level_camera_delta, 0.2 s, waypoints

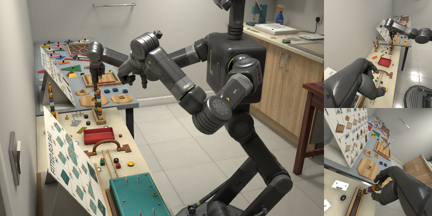R -347 641 1773, 0 100 0, -14 0 99, 27, tips 15 25 125, 25 67 126, 6 67 125, -10 41 59, -22 41 53. L -87 452 1235, 23 92 32, 84 -2 -54, 29, tips 15 -16 124, 15 -78 125, 6 -44 74, -10 -41 66, -22 -39 59. Base. Camera 826, 0 41 91, 100 -1 0

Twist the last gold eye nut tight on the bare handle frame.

R501500500500447500502t500500500i499501500m501501500r500499505l501499505 L500500500500500500501t500500500i500500500m500500500r500500500l500500500 B500500500
